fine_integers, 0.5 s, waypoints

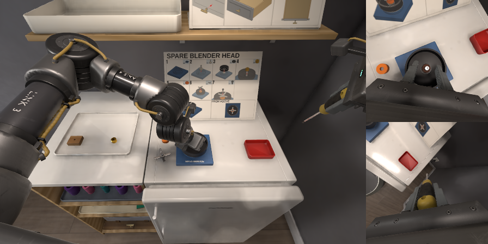R 526 -285 311, 42 -3 -91, 86 -31 41, 33. L 521 56 68, 49 -22 -84, -41 -91 0, 44. Base. Head 12 46. Camera 129 17 585, 67 14 -73, 21 -98 0
52610,-28493,31119,22931,16551,4816,3289,52139,5645,6845,28433,-6037,8367,4363,0,0,0,2082,8111

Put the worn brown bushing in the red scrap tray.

52591,-28410,31172,22928,16546,4824,0,52139,5645,5845,28425,-6035,8381,4363,17,1,3,2056,8111
